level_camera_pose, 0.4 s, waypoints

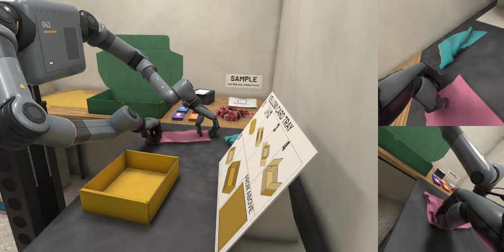R -149 427 973, 17 93 32, 45 -37 81, 0, tips 16 44 122, 24 52 125, 6 49 124, -13 48 121. L 80 428 1033, -2 100 -1, -100 -2 -7, 32, tips 17 -23 123, 26 -71 124, 6 -71 124, -15 -71 121. Base. Camera 444, 0 35 93, 100 -1 0
R463607493517593532545463581000t500500500i500500500m500500500r500500500 L520607508498600499400498493032t500500500i500500500m500500500r500500500 B500500500

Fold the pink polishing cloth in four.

Rt502514494i499490496m500495497 L519608508498600499400498493017t501493500i500509500m500509500r500509499
